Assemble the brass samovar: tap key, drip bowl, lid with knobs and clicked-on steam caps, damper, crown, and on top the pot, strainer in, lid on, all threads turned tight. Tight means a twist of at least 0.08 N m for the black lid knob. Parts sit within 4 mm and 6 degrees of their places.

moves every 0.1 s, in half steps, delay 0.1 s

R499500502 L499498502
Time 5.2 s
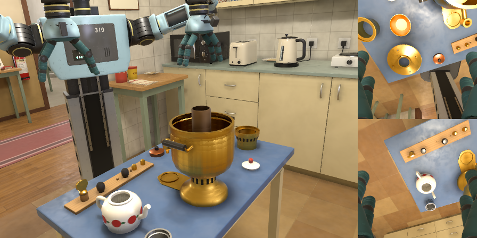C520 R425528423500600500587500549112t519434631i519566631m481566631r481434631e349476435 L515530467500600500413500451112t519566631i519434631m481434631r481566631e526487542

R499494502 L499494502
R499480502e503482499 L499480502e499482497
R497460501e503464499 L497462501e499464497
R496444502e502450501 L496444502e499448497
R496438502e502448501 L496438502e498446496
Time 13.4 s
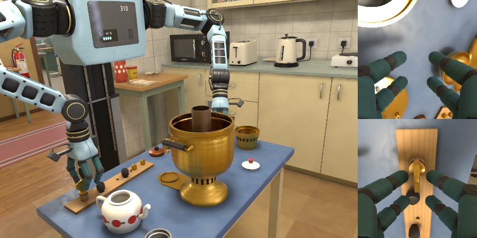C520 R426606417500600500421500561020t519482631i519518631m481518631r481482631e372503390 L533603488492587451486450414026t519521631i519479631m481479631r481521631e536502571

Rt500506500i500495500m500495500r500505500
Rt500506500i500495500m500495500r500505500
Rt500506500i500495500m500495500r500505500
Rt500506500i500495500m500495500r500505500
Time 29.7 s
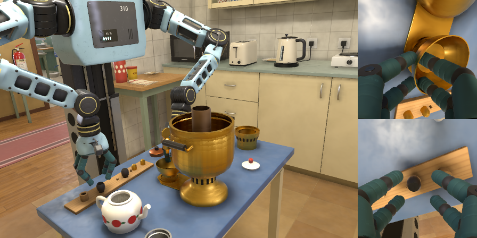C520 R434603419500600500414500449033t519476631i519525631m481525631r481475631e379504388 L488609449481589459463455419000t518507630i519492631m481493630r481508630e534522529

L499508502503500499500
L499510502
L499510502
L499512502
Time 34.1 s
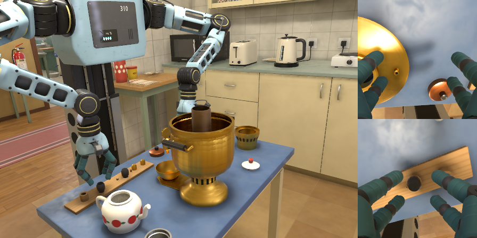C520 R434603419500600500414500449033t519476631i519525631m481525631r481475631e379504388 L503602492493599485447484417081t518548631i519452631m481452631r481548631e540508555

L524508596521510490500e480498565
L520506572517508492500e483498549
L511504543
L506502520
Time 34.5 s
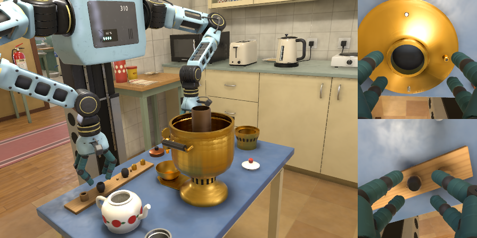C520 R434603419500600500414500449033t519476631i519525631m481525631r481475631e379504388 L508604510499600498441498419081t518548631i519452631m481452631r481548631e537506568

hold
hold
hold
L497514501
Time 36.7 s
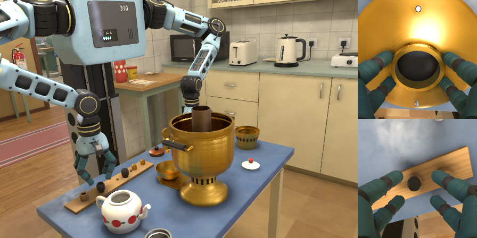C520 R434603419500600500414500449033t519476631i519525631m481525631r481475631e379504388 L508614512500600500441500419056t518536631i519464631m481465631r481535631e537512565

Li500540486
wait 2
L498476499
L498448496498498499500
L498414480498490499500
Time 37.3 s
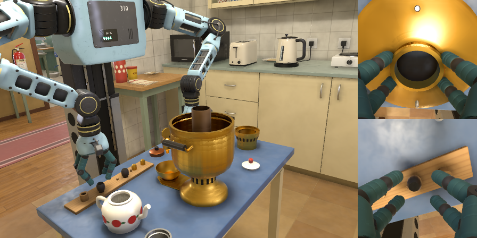C520 R434603419500600500414500449033t519476631i519525631m481525631r481475631e379504388 L508612512500600501441500419055t519535630i519464631m481465631r481534631e537511565

L498390463500480500500e507462507
L499378438500466500500e516462482
L498378421500456500500
L497380408500450500500
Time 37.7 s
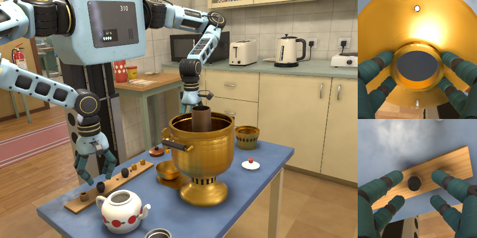C520 R434603419500600500414500449033t519476631i519525631m481525631r481475631e379504388 L508594505500600500453500412055t519535630i519464631m481465631r481534631e538505567

L496382402500446500500
L497382401500444500500
L497384401499444502500
L498386399499446502500e513466409
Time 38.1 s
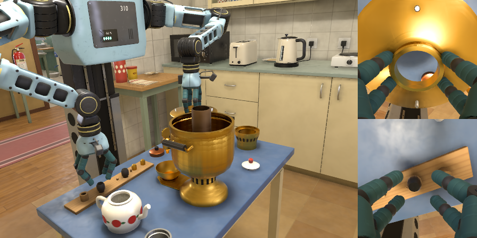C520 R434603419500600500414500449033t519476631i519525631m481525631r481475631e379504388 L508574488501600500483500401055t519535630i519464631m481465631r481534631e542501556

L497388396499446502500e508462403
L500392393498446499500e503460402
L501398387498446499500e495460397
L503410381498446499500e486464396
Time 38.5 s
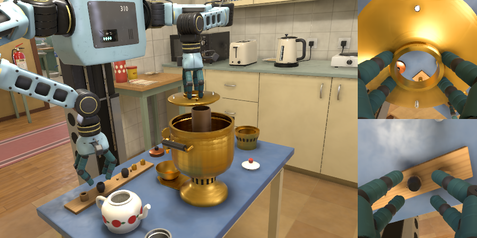C520 R434603419500600500414500449033t519476631i519525631m481525631r481475631e379504388 L508556470500600500516500401055t519535630i519464631m481465631r481534631e543495540

L505420373498444499500e475466387
L505438366497444501500e466476386
L506456361497444501500e453482380
L506476361497446501500e444490383
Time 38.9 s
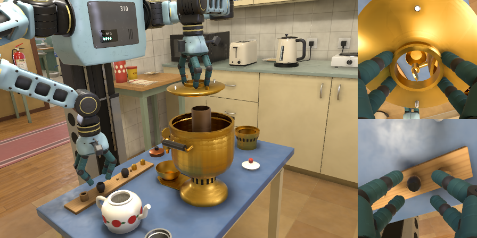C520 R434603419500600500414500449033t519476631i519525631m481525631r481475631e379504388 L509543447500600501548501412055t519535630i519464631m481465631r481534631e539489520

L506492368497448498500
L506504387497456498500
L503516410497464498500
L503526443497476498500
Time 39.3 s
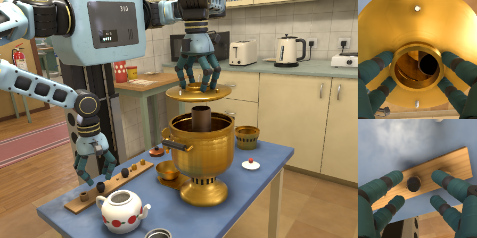C520 R434603419500600500414500449033t519476631i519525631m481525631r481475631e379504388 L509542425499600501571502430055t519535630i519464631m481465631r481534631e529488501

L503532469
L504526490
hold
L502502504
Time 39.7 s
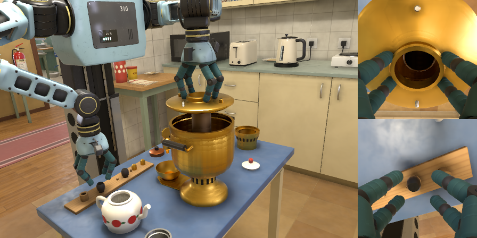C520 R434603419500600500414500449033t519476631i519525631m481525631r481475631e379504388 L510547419499600500577501436055t519535630i519464631m481465631r481534631e523490494

hold
L501498503498500499500
hold
L501500503i501541485m501540485r501463487
L502502501
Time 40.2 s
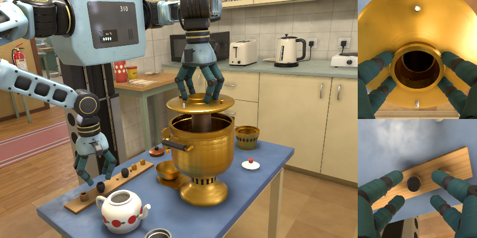C520 R434603419500600500414500449033t519476631i519525631m481525631r481475631e379504388 L510547419500600500577500436055t519535630i519464631m481465631r481534631e524491495

L502506501
L502508501
L501510503
L501510503
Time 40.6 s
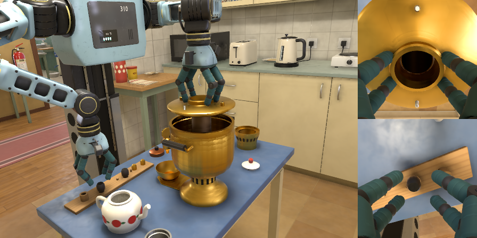C520 R434603419500600500414500449033t519476631i519525631m481525631r481475631e379504388 L510549418500600499577500436055t519535630i519464631m481465631r481534631e523491494

L500510504
L500510504
L500510504t499473493i501540485m501540485r501463487
L501510503i501540485m501540485r501463487
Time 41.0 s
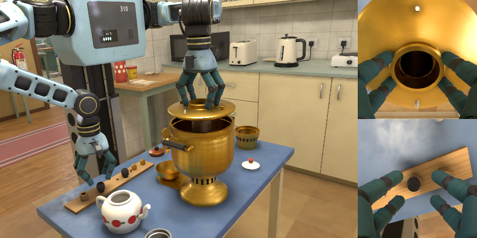C520 R434603419500600500414500449033t519476631i519525631m481525631r481475631e379504388 L510551418500600500577500436055t519535630i519464631m481465631r481534631e523492494

L501510503i501540485m501540485r501463487
L498510503i501540485m501540485r501463487
L498510503i501540485m501540485r501463487
L498510503i501540485m501540485r501463487
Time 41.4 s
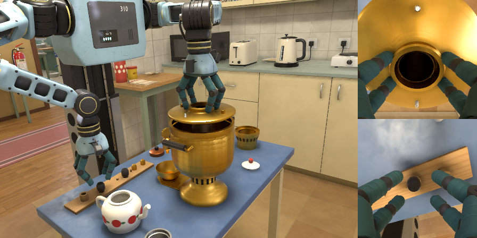C520 R434603419500600500414500449033t519476631i519525631m481525631r481475631e379504388 L510554418500600500577500436055t519535630i519464631m481465631r481534631e523494494

L500510504i501540485m501540485r501463487
L500510504i501540485m501540485r501463487
L501510503i501540485m501540485r501463487
L501510503i501540485m501540485r501463487
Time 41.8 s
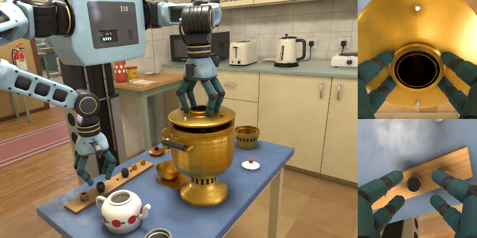C520 R434603419500600500414500449033t519476631i519525631m481525631r481475631e379504388 L510556418500600500577500436055t519535630i519464631m481465631r481534631e523495494

L498510503i501540485m501540485r501463487
L498510503i501540485m501540485r501463487
L498510503i501540485m501540485r501463487
L500510504i501540485m501540485r501463487
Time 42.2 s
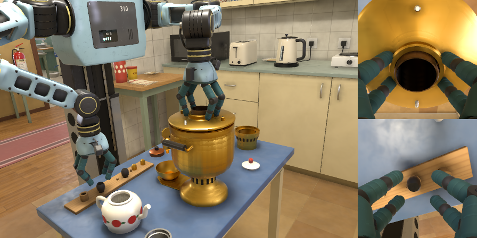C520 R434603419500600500414500449033t519476631i519525631m481525631r481475631e379504388 L510559418500600499577500436055t519535630i519464631m481465631r481534631e523496494

L500508504i501540485m501540485r501463487
L500508504i501540485m501540485r502463487
L501506503i502540485m501539485r502463487
Li502540485m502539485r502463487
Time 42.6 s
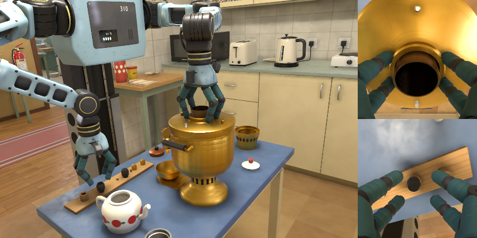C520 R434603419500600500414500449033t519476631i519525631m481525631r481475631e379504388 L510560418500600500577500436055t519535630i519464631m481465631r481534631e523497494

L501496503i502540485m502539485r502462487
Li502540485m502539485r502462487
Li502540485m502539485r502462487
Li502540485m502539485r502463487
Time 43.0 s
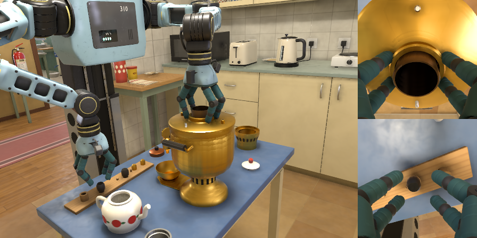C520 R434603419500600500414500449033t519476631i519525631m481525631r481475631e379504388 L510560418500600500577500436055t519535630i519464631m481465631r481534631e522497494

Li502540485m502539485r502463487
Li502540485m502539485r502463487
L498500503t500485498i501524495m501523495r501478496
Lt500499500i500502500m500502500r500498500
Lt500502500i500498500m500498500r500502500
Lt500503500i500496500m500496500r500503500
Lt500507500i500492500m500492500r500508500
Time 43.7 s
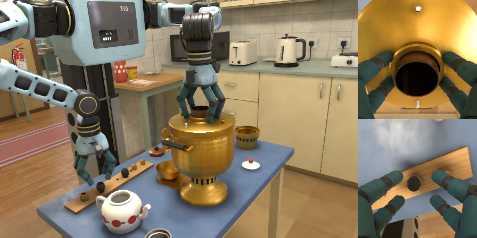C520 R434603419500600500414500449033t519476631i519525631m481525631r481475631e379504388 L510560418500600500577500436059t519538630i519462631m481463631r481537631e523497494

Lt500508500i500492500m500491500r500509500
Lt500505500i500496500m500494500r500506500
L501498503t500501500m500498500r500502500
L501488503
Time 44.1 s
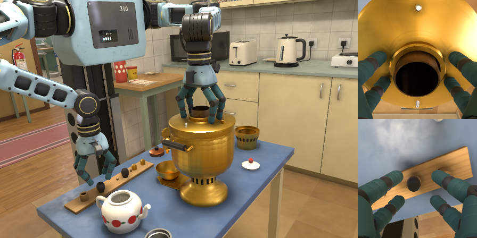C520 R434603419500600500414500449033t519476631i519525631m481525631r481475631e379504388 L510560418500600500577500436073t519545631i519456631m481456631r481544631e523497494

L501466503
L500446504
L500438504
L500446504
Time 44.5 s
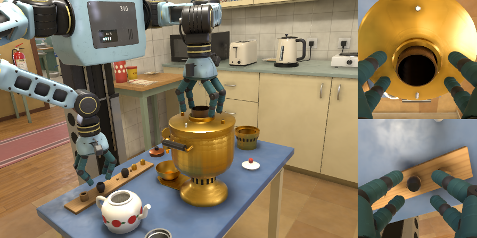C520 R434603419500600500414500449033t519476631i519525631m481525631r481475631e379504388 L510554418500600499577499436072t519544631i519456631m481456631r481544631e523495494

L500466504
hold
hold
L501498503
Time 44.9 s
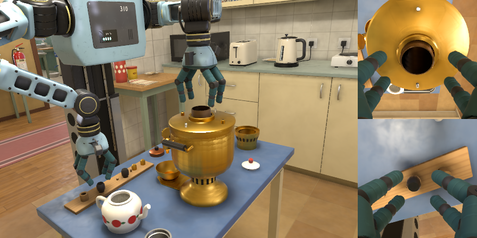C520 R434603419500600500414500449033t519476631i519525631m481525631r481475631e379504388 L510549418500600499577500436072t519544631i519456631m481456631r481544631e523492495

hold
R501500503 L497498505t500494500i500505500m500505500r500495500
R505510503 L485492519500504500500t500487500i500512500m500512500r500488500
R510524504 L471484538500508500500t500487500i500512500m500512500r500488500
R510536504 L447486564500516500500t500488500i500512500m500512500r500488500
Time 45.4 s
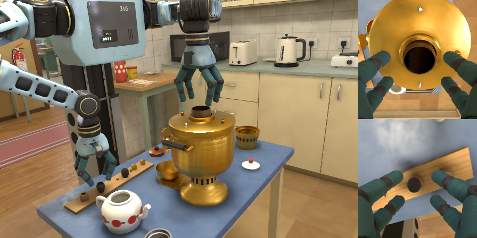C520 R434604419500600500414500449033t519476631i519525631m481525631r481475631e379505388 L509548420500600499576499435057t519536631i519462631m481462631r481538631e524491495

R507542504 L428494587500522500500t500488500i500512500m500512500r500488500
R502538504 L412512601502526501500t500498500i500504499m500504499r500496499
R501530503 L405532608502528501500t500488497i500520495m500520495r500480495
R499518502 L403554607503528502500t500497500i500505500m500505500r500495500
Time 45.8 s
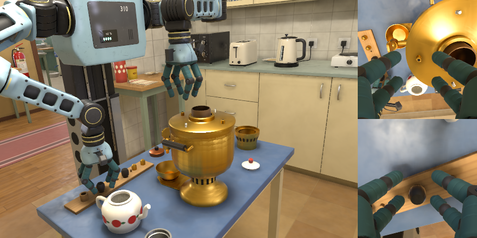C520 R435611419500600501414500449033t519476631i519525631m481525631r481475631e384508388 L497548434501600499567498426036t519525631i519473631m481473631r481527631e530490502

L407572602503530502500t500499501i500501501m500501501r500499501
L412588593503530502500t500490497i500515495m500515495r500485495
R501500503 L419600586502532501500t500501501i500498501m500498501r500502501
L427612574502532501500
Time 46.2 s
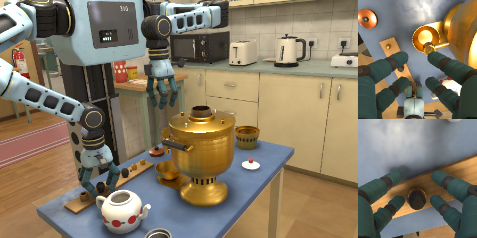C520 R435612419500600500414500449033t519476631i519525631m481525631r481475631e385509388 L482561450501600499553499415015t519516629i519486629m481486629r481515629e533495506

L434622562502534501500
L440630549501534503500
L447630542501534503500
L455622533499530502500
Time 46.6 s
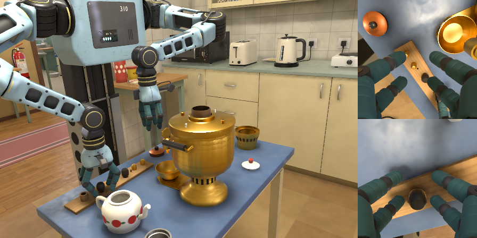C520 R435613419500600500414500449033t519476631i519525631m481525631r481475631e385509388 L470582460500600500535500407027t519522631i519479631m481479631r481522631e530506505

L464608527500526500500
L471586519500520500500
L480564513497516501500
L487538509497510501500
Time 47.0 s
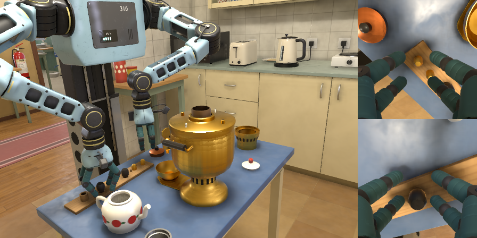C520 R435612419500600500414500449033t519476631i519525631m481525631r481475631e385509388 L464601464500600501521501402028t519522631i519478631m481478631r481522631e524516502

hold
hold
hold
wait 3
L501500503
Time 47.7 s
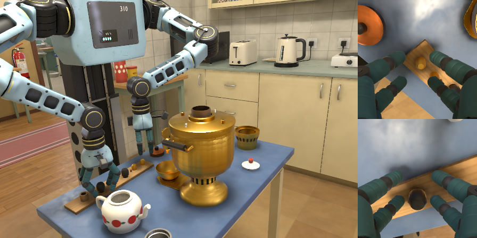C520 R435613419500600500414500449033t519476631i519525631m481525631r481475631e385509388 L463604465500600500518500402028t519522631i519478631m481478631r481522631e523518502

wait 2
Rt500513500i500490501m500490501r500511500
Rm500481494r500519494
Rt500511500i500489500m500481494r500519494
Ri500492499m500482493r500518493
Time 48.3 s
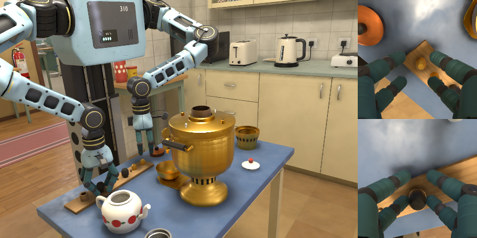C520 R435613419500600500414500449014t519486631i519517632m481518631r481482631e385509388 L463604465500600500518500402028t519522631i519478631m481478631r481522631e523518502

Rm500482493r500518493
hold
hold
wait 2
R502476501
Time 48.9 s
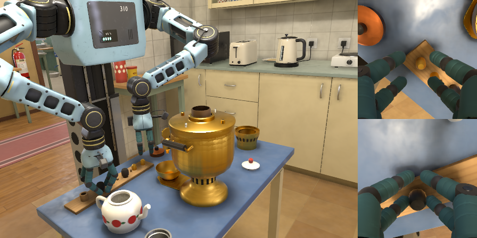C520 R435613419500600500414500449006t519489631i519511631m481518631r481482631e385509388 L463604465500600500518500402028t519522631i519478631m481478631r481522631e523518502

R504450500500498500500
R522420495498490499500
R544400490498480499500 L501498503
R568388482499468502500e520456487
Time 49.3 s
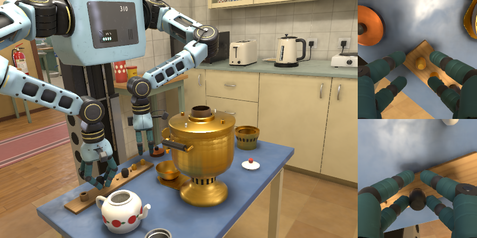C520 R436606418500600500415501448006t519489631i519511631m481518631r481482631e382506388 L463604465500600500518500402028t519522631i519478631m481478631r481522631e523518502

R583384477499462502500
R592384475499456502500
R596386476500456500500
R598386477500454500500
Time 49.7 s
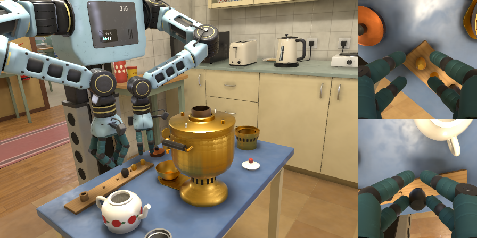C520 R449587414500600500427500432005t519489631i519511631m481518631r481482631e387499385 L464604465500600500518500402028t519522631i519478631m481478631r481522631e523518502

R601388476500454500500
R603392476499454502500
R609396477500454500500e584456502
R614404481500454500500
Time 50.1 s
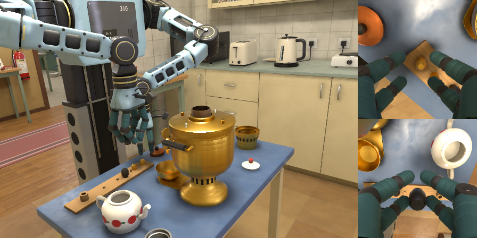C520 R466568410500600500448500415005t519489631i519511631m481518631r481482631e397493384 L463604465500600500518500402028t519522631i519478631m481478631r481522631e523518502

R620414484500454500500
R620430487500456500500
R617446492498458499500
R603464495499464497500
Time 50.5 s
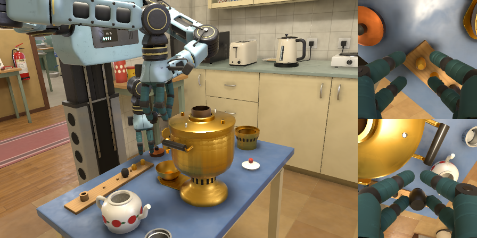C520 R486553406499600500473500404005t519489631i519511631m481518631r481482631e414487386 L464604465500600500518500402028t519522631i519478631m481478631r481522631e523518502

R585482497499472497500
R558504499499482497500 L499500502
R531520501498490499500
R512522500
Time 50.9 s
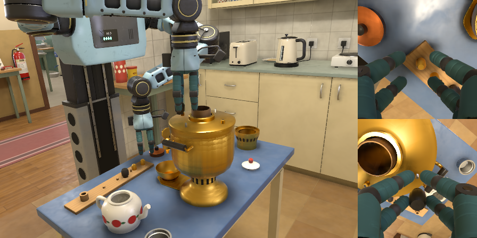C520 R502549405499600500491500400005t519489631i519511631m481518631r481482631e428486390 L464604465500600500518500402028t519522631i519478631m481478631r481522631e523518502

hold
hold
hold
hold
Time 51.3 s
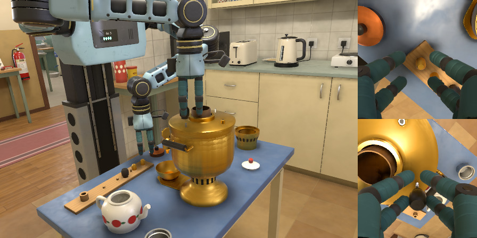C520 R504551405499600500493500400005t519489631i519511631m481518631r481482631e429487391 L463604465500600500518500402028t519522631i519478631m481478631r481522631e523518502

R501502503
R502504504
R502508504
R502512504
R501514503
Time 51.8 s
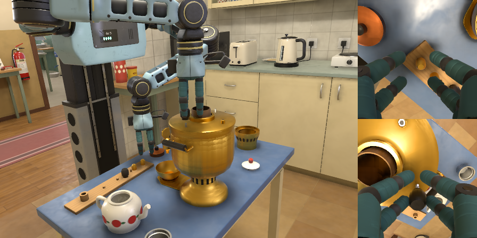C520 R504552405499600500493500400005t519489631i519511631m481518631r481482631e430488391 L464604465500600500518500402028t519522631i519478631m481478631r481522631e523518502

R499514502
R499512502
R499512502
R501512503
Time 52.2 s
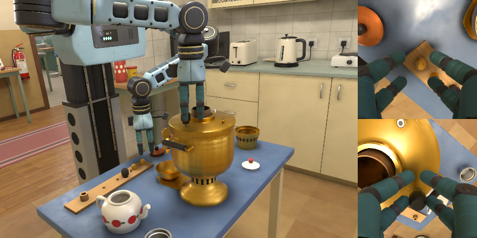C520 R504555405499600500493500400005t519489631i519511631m481518631r481482631e430489392 L464604465500600500518500402028t519522631i519478631m481478631r481522631e523518502

R499512502
R498512503
R499512502
R499498502
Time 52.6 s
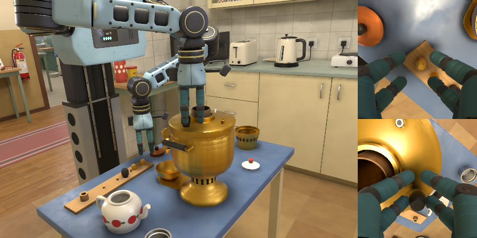C520 R504557405499600500493500400005t519489631i519511631m481518631r481482631e430490392 L463604465500600500518500402028t519522631i519478631m481478631r481522631e523518502

hold
hold
hold
hold
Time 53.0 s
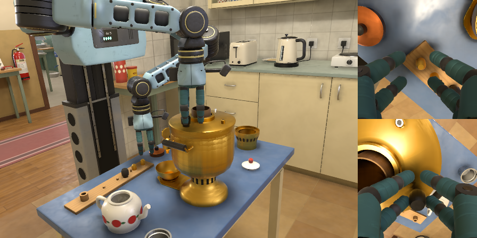C520 R504557405499600500493500400005t519489631i519511631m481518631r481482631e430490392 L464604465500600500518500402028t519522631i519478631m481478631r481522631e523518502

hold
R499500497499532497500
R496500491499568497500
R494500487501602498500
